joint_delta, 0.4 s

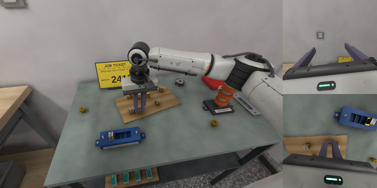R joints 84 33 -83 91 -95 94 -115, 496 -146 36, 1 1 -100, 11 99 1, 17. L joints 58 71 -6 133 68 -65 -129, 480 262 462, 94 -32 -7, -30 -93 22, 128. Torso joints 337. Base. Head -20 41. Camera 149 -29 453, 70 -26 -66, -34 -94 0

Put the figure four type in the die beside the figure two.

R534494523522528537613483 L499501501500500500500500 B500500500 E500500
